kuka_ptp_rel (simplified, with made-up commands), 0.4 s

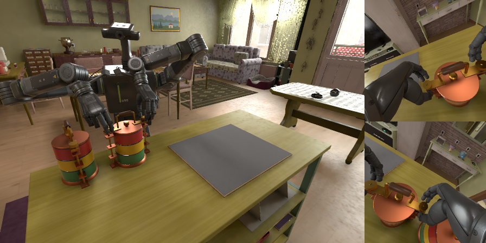R joints 111 51 -77 112 84 -74 52, 507 -129 182, -7 19 -98, 96 29 -1, 35, tips 15 22 124, 24 71 126, 6 72 125, -10 41 62, -21 39 56. L joints 143 19 -106 118 88 -83 129, 448 18 182, 10 -19 -98, -88 -48 0, 34, tips 15 -22 124, 24 -71 125, 6 -71 125, -10 -40 61, -21 -39 56. Torso joints 169. Base. Camera 1186 -70 508, -85 30 -43, 33 94 1

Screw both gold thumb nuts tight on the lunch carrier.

R: PTP_REL {A1 -6.12, A2 -5.95, A3 6.39, A4 -18.55, A5 24.44, A6 -5.80, A7 -53.61}
R: GRIP(33.5)
R: SET_thumb({thumb_x 0.2, thumb_y 0.9, thumb_z 0.0})
R: SET_little({little_x -0.6, little_y 1.4, little_z 2.1})
L: PTP_REL {A1 0.48, A2 -14.22, A3 -3.88, A4 -17.34, A5 18.75, A6 -15.66, A7 28.71}
L: GRIP(34.2)
L: SET_ring({ring_x 0.1, ring_y -1.5, ring_z 2.0})
L: SET_little({little_x 0.4, little_y -0.4, little_z 1.1})
